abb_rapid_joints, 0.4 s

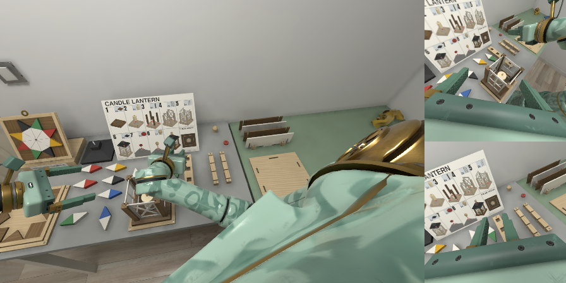R joints 13 0 -35 98 -14 -112 -72, 470 -185 1036, 60 -61 -53, -71 -70 0, 29. L joints 43 32 -44 80 -106 77 -87, 505 100 1085, 7 -81 -58, -100 -8 -1, 110. Torso joints 510. Base. Head -38 49. Camera 84 -47 1545, 52 -40 -75, -61 -79 0
T_ROB_R: MoveAbsJ [12.8,-0.1,-34.7,97.5,-14.0,-112.2,-72.2], vmax, fine, tool0;
T_ROB_R: g_MoveTo 29.2;
T_ROB_L: MoveAbsJ [43.2,32.3,-44.3,80.1,-105.5,77.5,-86.6], vmax, fine, tool0;
T_ROB_L: g_MoveTo 110.0;
Set_torso [510.1];
Set_base [0.0,0.0,0.0];
Set_head [-37.9,49.0];

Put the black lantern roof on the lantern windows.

T_ROB_R: MoveAbsJ [12.7,-0.1,-34.7,97.7,-14.0,-112.2,-72.2], vmax, fine, tool0;
T_ROB_L: MoveAbsJ [43.1,32.4,-44.3,80.4,-105.6,77.4,-86.4], vmax, fine, tool0;
Set_base [52.7,9.8,-12.8];
Set_head [-37.7,49.0];
